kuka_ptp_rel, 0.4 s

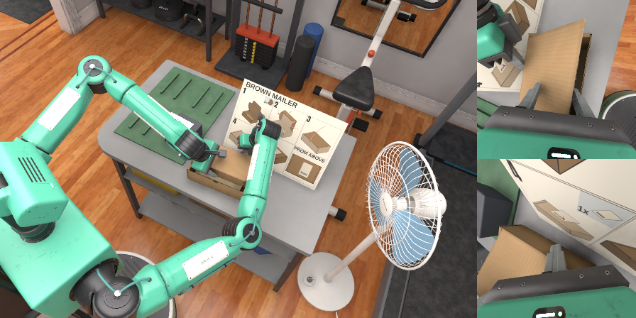R joints 74 13 -57 52 -96 96 -15, 747 -64 61, -14 41 -90, 74 -56 -37, 0. L joints 107 14 -108 100 -103 60 19, 613 -64 106, 43 -20 -88, -88 -31 -36, 64. Torso joints 517. Base. Camera 107 -532 1192, 45 33 -83, 68 -73 7

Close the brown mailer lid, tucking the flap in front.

R: GRIP(0.1)
L: PTP_REL {A1 -2.31, A2 0.34, A3 0.74, A4 -0.38, A5 4.42, A6 -1.44, A7 -1.25}
L: GRIP(84.8)
